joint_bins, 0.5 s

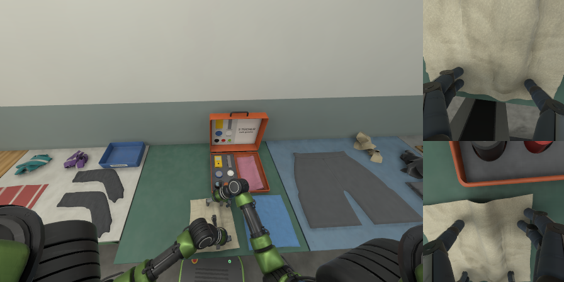R joints -20 -8 109 41 -88 108, 379 -24 21, 0 5 -100, 10 -99 -5, 98, tips 0 -61 145, 12 60 147, -12 50 148. L joints -55 -26 124 18 -67 149, 207 -8 19, -1 7 -100, 10 -99 -7, 106, tips 0 64 145, 12 -59 147, -12 -60 147. Torso joints 668. Base. Camera 109 5 852, 67 3 -74, 4 -100 0

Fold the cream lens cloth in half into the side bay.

133 127 129 129 124 125 221 128 128 128 128 128 128 128 135 126 126 130 126 127 128 130 220 128 127 129 128 128 128 128 128 128 128 128 128 128
